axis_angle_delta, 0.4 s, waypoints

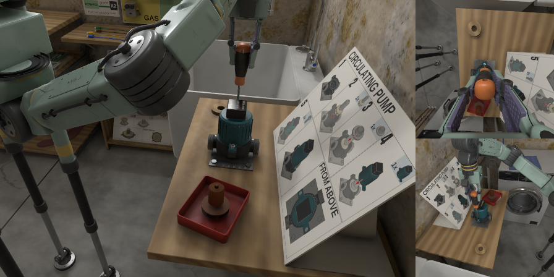R 595 299 241, 0 0 -100, 95 31 0, 31. Base. Camera 790 -364 511, -31 74 -60, 92 40 2

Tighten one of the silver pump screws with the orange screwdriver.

position: -0.1 -0.1 0.0; rotation: 0.00 0.00 1.00 54.9; gripper: 2.2
base: 0.0 0.0 0.0
